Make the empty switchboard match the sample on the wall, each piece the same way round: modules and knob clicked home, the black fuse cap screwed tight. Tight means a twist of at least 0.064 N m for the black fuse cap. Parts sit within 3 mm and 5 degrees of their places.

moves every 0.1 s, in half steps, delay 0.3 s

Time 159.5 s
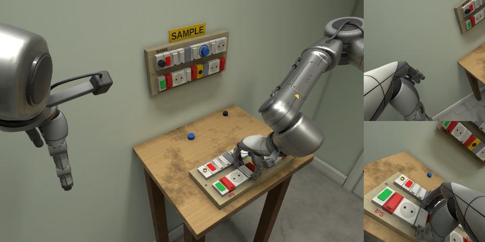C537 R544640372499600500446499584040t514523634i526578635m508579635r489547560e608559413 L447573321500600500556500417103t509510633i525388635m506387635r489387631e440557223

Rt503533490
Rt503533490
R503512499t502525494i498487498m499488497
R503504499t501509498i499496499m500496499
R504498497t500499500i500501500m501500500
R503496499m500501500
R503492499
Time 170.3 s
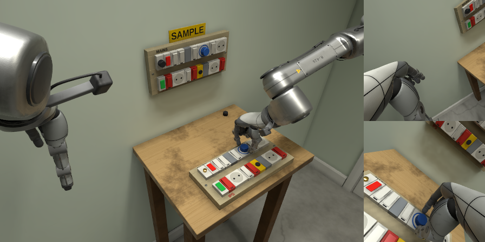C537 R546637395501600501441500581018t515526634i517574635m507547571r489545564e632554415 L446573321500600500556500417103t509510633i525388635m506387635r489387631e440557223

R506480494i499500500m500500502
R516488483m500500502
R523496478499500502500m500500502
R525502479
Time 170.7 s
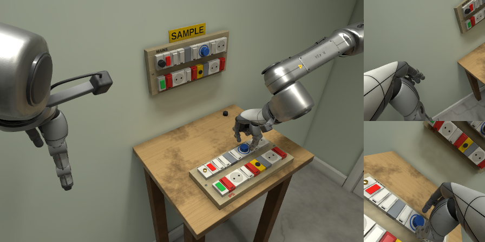C537 R547633395501600501441500581019t515526634i517575635m507547577r489543570e633552414 L446573321500600500556500417103t509510633i525388635m506387635r489387631e440557223

R517508484
R509514491498500499500
R504518497
R502518501
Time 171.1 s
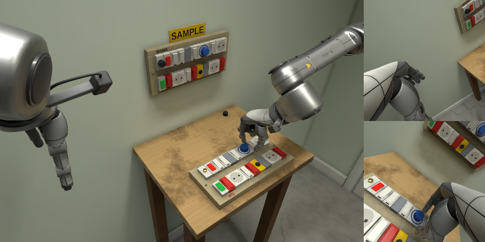C537 R550632391500600501441499581019t515526634i516575635m507546579r489544571e635551414 L446573321500600500556500417103t509510633i525388635m506387635r489387631e440557223

R503518499
Ri500502501
hold
Ri501502501
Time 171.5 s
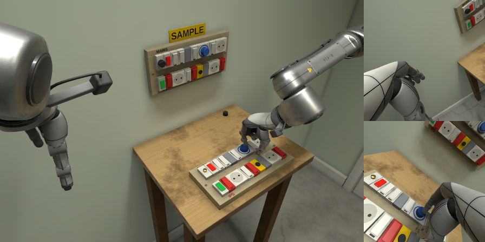C537 R551634390499600501441499581018t515526634i516574635m507546579r489544571e635553414 L447573321500600500556500417103t509510633i525388635m506387635r489387631e440557223

Ri501503501
R505502498496504500500t500502500i501501501
R504480500495512502500t501506499i501496500m500501499r500500499
R498460524496518503500t501510498i501491498m500500497r500500497
R495450561497520505500t499498500i499501500m500500501r500500501
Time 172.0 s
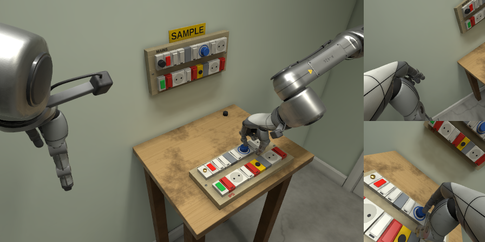C537 R551634391499600502441498581018t515526634i516574634m507546579r489544571e635554414 L447573321500600500556500417103t509510633i525388635m506387635r489387631e440557223

R491460588496522507500r500500501
R491480602498522508500r500500502e526492494
R490494608498522508500
R487498609498524508500
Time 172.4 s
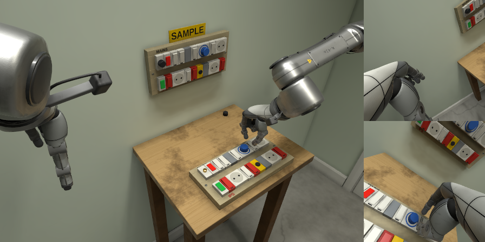C537 R550627399496600499453499588012t515531633i517572635m507546579r489543570e640549413 L446573321500600500556500417103t509510633i525388635m506387635r489387631e440557223

R487496609501524507500
R488498607501522507500
R489504605500522509500
R489512605500524509500
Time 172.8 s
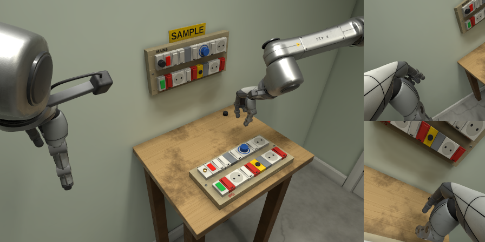C537 R547625420491600497467499594018t515526634i516575635m507547580r489544571e643550413 L446573321500600500556500417103t509510633i525388635m506387635r489387631e440558224

R489532596500524509500
R491560584500522509500
R494568562501520507500
R497556539501520507500
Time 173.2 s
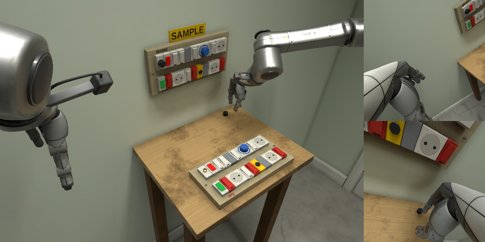C537 R543626443485599498483500599018t515526634i516575635m507547580r489544571e640554414 L447573321500600500556500417103t509510633i525388635m506387635r489387631e440558223

R499534520502514505500
R501514507
R503502499502502501500
hold
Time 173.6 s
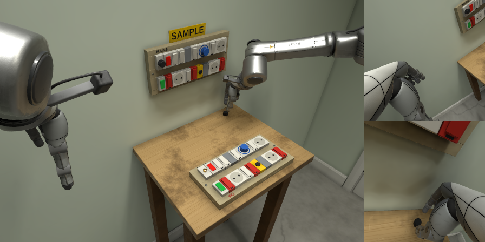C537 R541640458480598499501501600018t515526634i516575635m507547580r489544572e633564415 L447573321500600500556500417103t509510633i525388635m506387635r489387631e440558223

hold
hold
hold
R498500499
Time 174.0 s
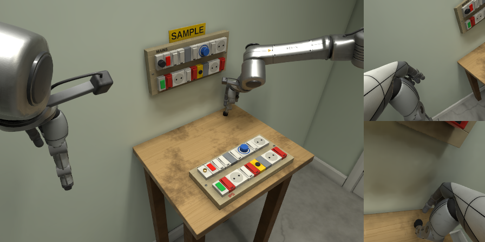C537 R541641459479598500502500600018t515526634i516575635m507547580r489544572e633564415 L447573321500600500556500417103t509510633i525388635m506387635r489387631e440558223

hold
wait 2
R504516497t500503500i500497500
R504532497t501504500i500496500
R501528498t501504500i500496500
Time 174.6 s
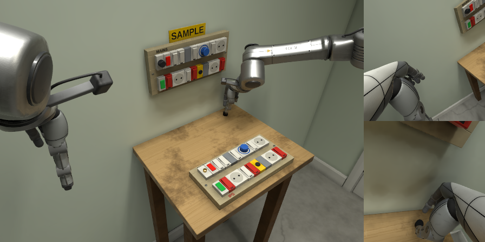C537 R541641459479598500502500600018t515526634i516575635m507547580r489544572e633564415 L447573321500600500556500417103t509510633i525388635m506387635r489387631e440558223

R503514499t500503500i500496500
Rt500503500i500496500
Rt500503500i500496500
Rt500503500i500495500
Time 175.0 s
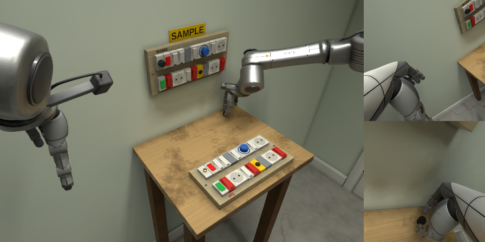C537 R541646459479598500502500600013t515530634i516572635m507547580r489544572e632567415 L447573321500600500556500417103t509510633i525388635m506387635r489387631e440558223

Rt500503500i500495500
R501496498t500499500i500499500
R501488498t500504499i501496498m500500499r500500499
R502468496500498500500t500508498i501492497m500500497r500500497
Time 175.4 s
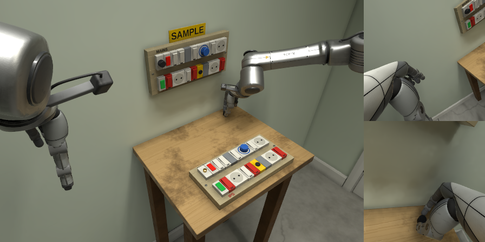C537 R541647459479598500502500600008t516533634i517567636m507547580r489544572e632567415 L447573321500600500556500417103t509510633i525388635m506387635r489387631e440558223

R500446491t501511497i501491497m500500496e503470499
R492432468500496500500t501510497r500500497e501460498
R483430443500496500500t501510497i502491497m500500497r500500497
R475444423500496500500t501510497m500500497r500500497
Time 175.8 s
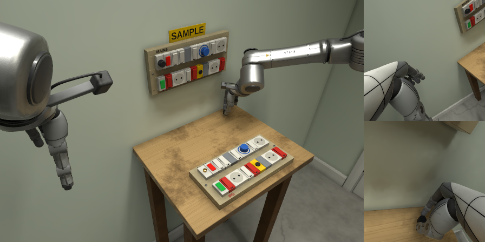C537 R541644459479598500502500600007t516533634i517565635m507547579r489544570e633566415 L446573321500600500556500417103t509510633i525388635m506387635r489387631e440558223

R472462412500496500500t501510497m500500497r500500497
R470480404498496499500t501510497m500500497r500501497
R469490402498496499500t501509497m500500497r500501497
R469496402498496499500
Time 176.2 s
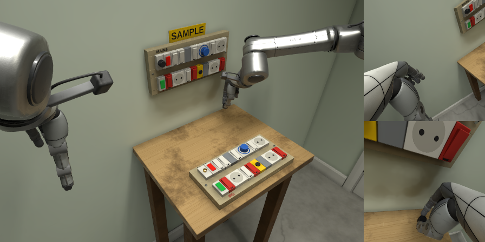C537 R538630448479598500499499600005t516535633i518565635m507547575r489544566e633557415 L447573321500600500556500417103t509510633i525388635m506387635r489387631e440557223

R469498402500496500500t501509498m500500497r500501498
R470500400500496500500
R470500400498496499500
R469500402498496499500t501510497m500501498r500501499
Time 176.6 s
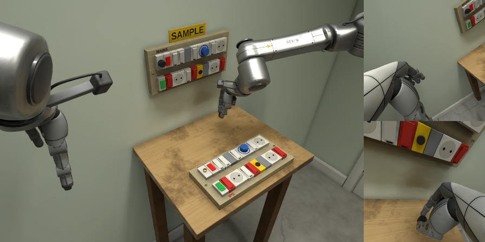C537 R531627427479598500496500600005t516535633i518565635m507547571r489545563e626555415 L446573321500600500556500417103t509510633i525388635m506387635r489387631e440557223

R471500402498496499500
R471500402498496499500
R471502402500496500500
R470510404500496500500
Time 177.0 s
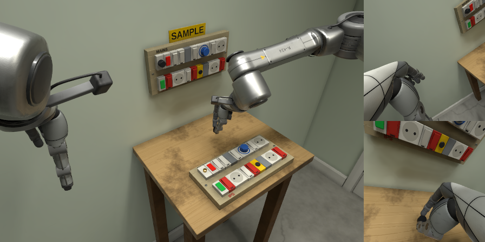C537 R524627405479598499493500600005t516535634i518565635m507547569r489546561e613555414 L446573321500600500556500417103t509510633i525388635m506387635r489387631e440557223

R472516408498496499500
R480516428498496499500
R487514452500496500500
R494508477
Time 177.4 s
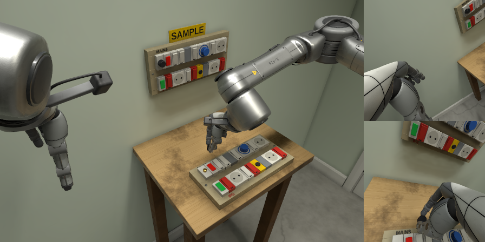C537 R516629382479598498490500600006t516535634i518565635m507548567r489546561e592558408 L446573321500600500556500417103t509510633i525388635m506387635r489387631e440557224

hold
R503498499
hold
R503500499
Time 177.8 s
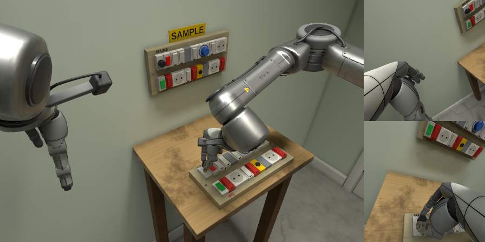C537 R513632373480598498488500599006t516535633i518565635m507548567r489546561e586560406 L446573321500600500556500417103t509510633i525388635m506387635r489387631e440557224

R500508500500500496500
R498518499499500493500
R498518499500500496500
R502512501
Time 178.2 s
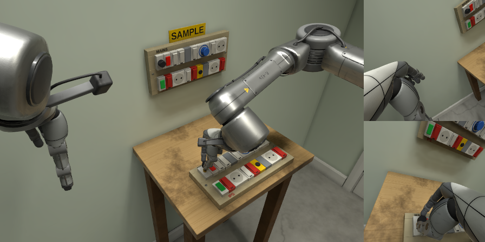C537 R513632373480598498488500599006t516535633i518565635m507548567r489546561e586560406 L446573321500600500556500417103t509510633i525388635m506387635r489387631e440557224

R504508500
R504508497
hold
hold
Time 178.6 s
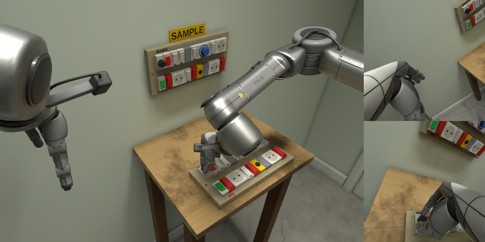C537 R513636373483599498488500599006t516535633i518565635m507548567r489546561e584562405 L446573321500600500556500417103t509510633i525388635m506387635r489387631e440557224

Rt502507498i500493498
R502498501501500498500t501502499i500498499
R498498499501500489500t500499500i501500500
R496498498501500480500i500501500
R496498498502500479500i500501500
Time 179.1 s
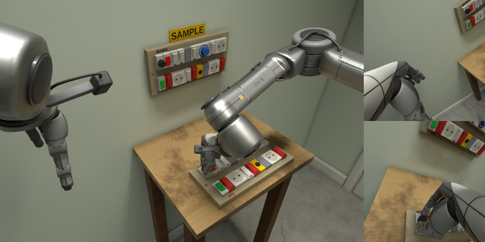C537 R512636373484599498488500599006t516534633i517565635m507548567r489546561e584562405 L446573321500600500556500417103t509510633i525388635m506387635r489387631e440557224

R496498498503496481500t500499500i500501500
R498496499502472488500t499497500i500503500
R501496498502446496500
R505496498500426500500i500503500m500499505r500498504
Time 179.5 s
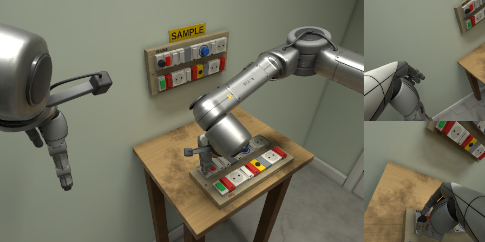C537 R512637373497600499488500599008t516533633i517567635m507548567r489546561e579561402 L446573321500600500556500417103t509510633i525388635m506387635r489387631e440557224

R506496497499416502500t500498500i499503500m500498507r500497507
R506496497499412502500m500498508r500498507
R504496497499410502500t500499501m499500507r500499506
R505498498497410501500t500499501m499501504
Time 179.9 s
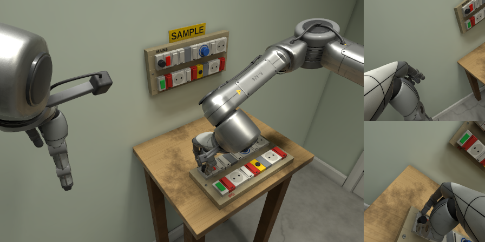C537 R512636372501600500447500585012t515530634i518570635m507547570r489545563e584557404 L447573321500600500556500417103t509510633i525388635m506387635r489387631e440557224

R507498499497416501500m500500502
R504496500498448504500m500501502r500500501
hold
hold
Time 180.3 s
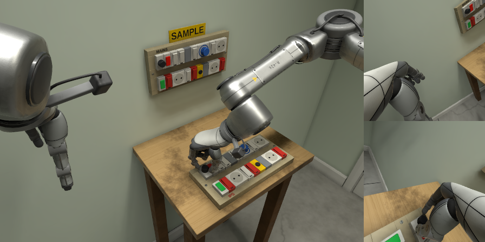C537 R512636372502600501406501534015t515529634i517572635m507546578r489543570e600553410 L446573321500600500556500417103t509510633i525388635m506387635r489387631e440557223

R503500499497500501500
hold
hold
R503498499
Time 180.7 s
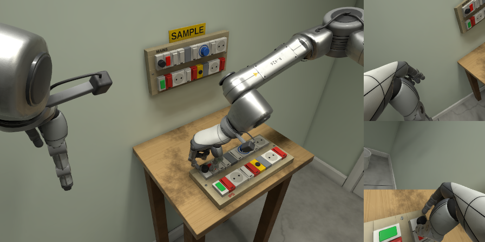C537 R512636372500600501402500520015t515529634i517572635m507547580r489543571e605552412 L446573321500600500556500417103t509510633i525388635m506387635r489387631e440557223

hold
R502498501t501504500i500498501
R502500505t501506500i500497501
R503502506i500495500
R503502504t500501500i500493500
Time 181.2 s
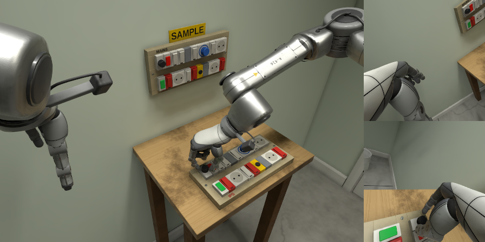C537 R512636372500600500402500520015t515529634i517572635m507547580r489543571e605553412 L446573321500600500556500417103t509510633i525388635m506387635r489387631e440557224

Ri500493500
Ri500494500
Rt500503499i500497499
Rt501510497i501492497m500500499r500500499
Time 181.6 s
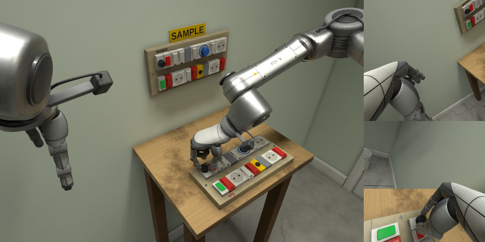C537 R512637373500600500402500520009t515532635i517566636m507547580r489543571e605553412 L447573321500600500556500417103t509510633i525388635m506387635r489387631e440557224

R504500500500518500500t501516496i502487495m500500496r500500497
R504500500500548500500t502518495i503484494
R503498499500576500500t502517495m500500497r500500497
R503498499502594501500t502517495m500500497r500500497
R503498499503602499500t501516495m500500497r500500497
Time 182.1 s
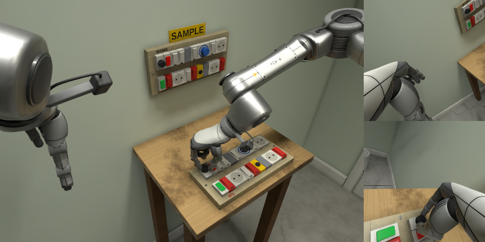C537 R512637373500600500403500525007t516533634i517564636m507548578r489543570e605553412 L446573321500600500556500417103t509510633i525388635m506387635r489387631e440557223

R503498499503604499500t501516495m500500497r500500497
R501500498503606499500t501517495m500500497r500501497
R504500497501606498500t502517495m500500497r500501497e408502448
R504500497501604498500t502517495m500500497e413466442
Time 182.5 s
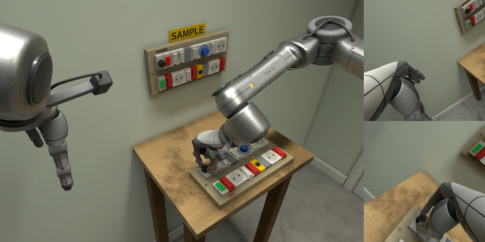C537 R513637373500600499446501584006t516533634i518564636m507548574r489543565e587559406 L446573321500600500556500417103t509510633i525388635m506387635r489387631e440557224

R504500497502604496500t502517495m500500497r500501498e419446436
R504498497502604496500t502517495m500501497e429444434
R503498499501604498500t502517495r500502499e446470448
R501498498500604500500t502517495e463494464
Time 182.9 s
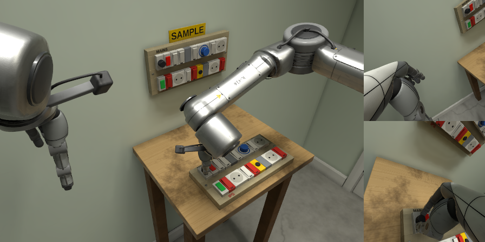C537 R513637373499600499513501599006t516533634i518564636m507548570r489544562e573557398 L446573321500600500556500417103t509510633i525388635m506387635r489387631e440557224

R501498498500606500500t502517495
R501498498498606499500t502517495
R501500498497604501500t502516495e506548514
R503500499499580502500
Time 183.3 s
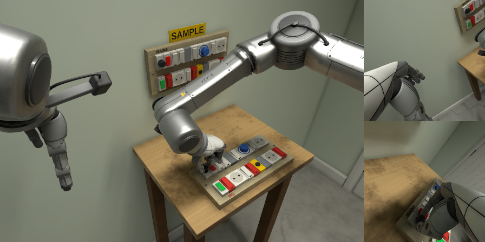C537 R513637373500600500579500561007t516533634i518564636m507549568r489546561e562549387 L446573321500600500556500417103t509510633i525388635m506387635r489387631e440558224

R503498499500538500500
hold
R502500501499502502500
hold
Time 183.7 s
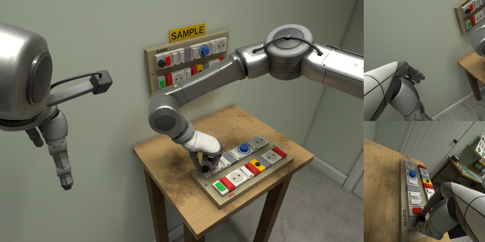C537 R513637373500600501600500491007t516533634i518564636m507549568r489546561e563558390 L447573321500600500556500417103t509510633i525388635m506387635r489387631e440557223

hold
R503498499t501508498i501492497
R503496499500494500500t500501500i500500501
R502496501500468500500t500499500i500501500
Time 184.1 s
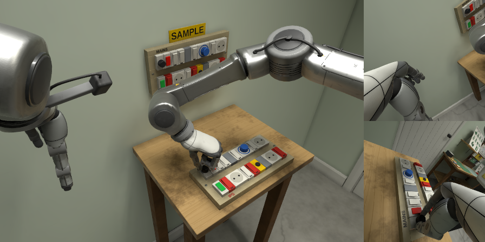C537 R513637373500600500599500489007t516534634i518564636m507549568r489546561e563558390 L446573321500600500556500417103t509510633i525388635m506387635r489387631e440557223

R502496501500436500500
R503496499500414500500t500499500i500500499
R503496499500402500500t500499500i500500499
R502496501502396501500t499495500i499504500m500500501
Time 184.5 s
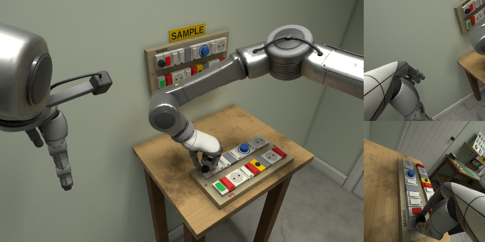C537 R513637373500600500600500500009t516533634i517566637m507549567r489546561e562557389 L446573321500600500556500417103t509510633i525388635m506387635r489387631e440557223

R502496501502396501500i499507500m500500502r500498505
R503496499500396500500m500498508r500499506
R503496499500396500500t500501500i500502500m500499505r500499506e525450504
R502494501502398501500t500501500m500499507r500499505
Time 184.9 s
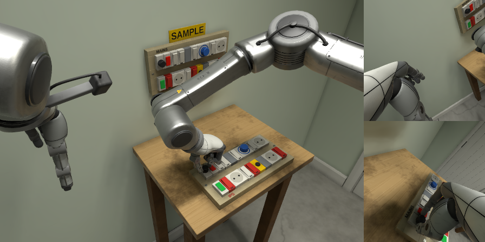C537 R513636373500600500576501565012t515531634i517567635m507549568r489546561e562548387 L446573321500600500556500417103t509510633i525388635m506387635r489387631e440557223

R500496500502398501500t500501500m500500506r500498504
R501496498500398500500r500499503
R503498499499398502500
R503498499499398502500
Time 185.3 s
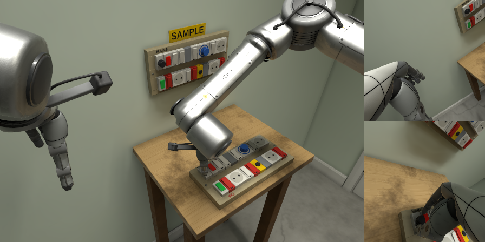C537 R513636373500600500507500600016t515528634i517573636m507547575r489544568e568537389 L446573321500600500556500417103t509510633i525388635m506387635r489387631e440558224

R503498499499396502500e576484536
R503498499497396501500m500500501
R503498499497404501500
R502498501496442503500
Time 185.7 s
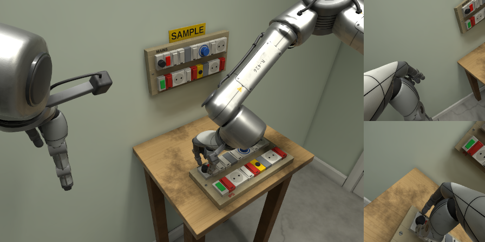C537 R512636373501600501427500569015t515528634i517573636m507547579r489543571e585530398 L447573321500600500556500417103t509510633i525388635m506387635r489387631e440558224

R501496503
R500498500497498501500
hold
hold
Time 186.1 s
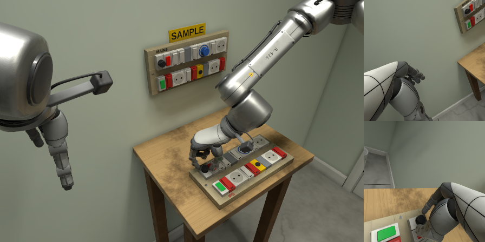C537 R513636373501600501402500519015t515528634i517573636m507547580r489543571e593527400 L447573321500600500556500417103t509510633i525388635m506387635r489387631e440558224

hold
hold
R504498500
hold
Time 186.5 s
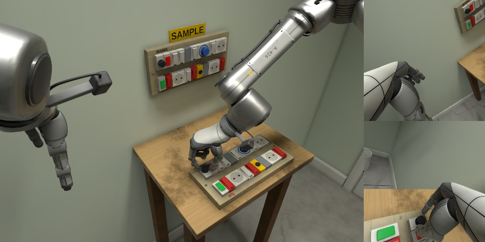C537 R512636373500600500402500519015t515528634i517573636m507547580r489543571e593527400 L446573321500600500556500417103t509510633i525388635m506387635r489387631e440558224

hold
hold
R503502499t501504500i500496500
Rt501505500i500494500
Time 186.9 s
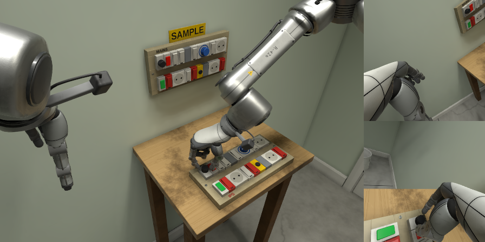C537 R512636373500600500402500519015t515528634i517573636m507547580r489543571e593527400 L446573321500600500556500417103t509510633i525388635m506387635r489387631e440558224

R503502499t501505500i500494500
Rt501505500i500494500
Rt500499500i501494500
Rt500503499i500496499
Rt501510497i502491496m500500498r500500499
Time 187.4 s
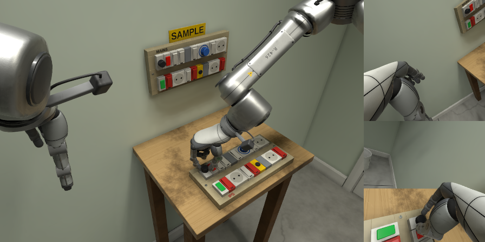C537 R512637373500600500402500519009t516532634i517567636m507547580r489543571e593527400 L446573321500600500556500417103t509510633i525388635m506387635r489387631e440558224

R503500499500506500500t501516495i502486494m500500496r500500497
R503500499500534500500t502517495i503485494e487514502
R503498499502564501500t501516495i502485495m500500497r500500497
R503498499502586501500t501516495m500500497r500500497e450524487
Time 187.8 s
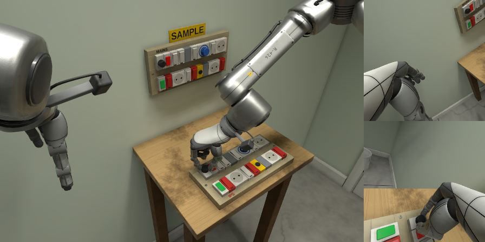C537 R512637373501600500402501521006t516533634i517564635m507547578r489544570e593528400 L446573321500600500556500417103t509510633i525388635m506387635r489387631e440558224

R504500497502600501500t501516495m500500497r500500497
R503498499502604501500t501515496m500500497r500500497
R503498499500604500500t501516496m500500497r500501497e422526460
R503500499501604498500t501516495m500500497r500501497
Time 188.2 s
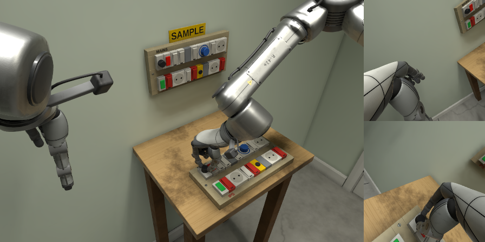C537 R513637373500600499424501565006t516534634i517564635m507547575r489544566e588531400 L447573321500600500556500417103t509510633i525388635m506387635r489387631e440557223

R503500499501606498500t501517495m500500497
R503500499501606498500t501516495m500500497r500501498
R503500499501606498500t501516495m500501497
R503500499501604498500t501516495r499501499
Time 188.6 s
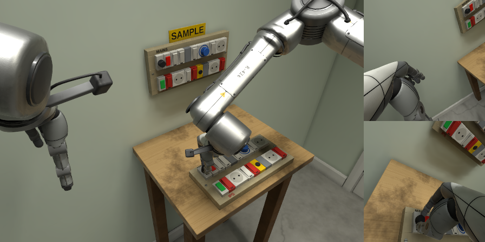C537 R513637373499600499492501600006t516534634i517564635m507547571r489544562e573536393 L446573321500600500556500417103t509510633i525388635m506387635r489387631e440557224

R503500499501604498500t501516495r499501499
R503500499501604498500t501516495e476532485
R503500499500606500500t501516495
R502500501500606500500t501516495
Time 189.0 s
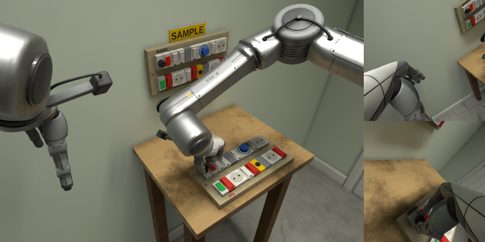C537 R513637373500600500573500569006t516534634i517564635m507548568r489546560e562549388 L446573321500600500556500417103t509510633i525388635m506387635r489387631e440557224

R502500501500598500500t501516495e509540514
R504500502500560500500t501516495
R504500502500522500500t501516495
Rt501516495
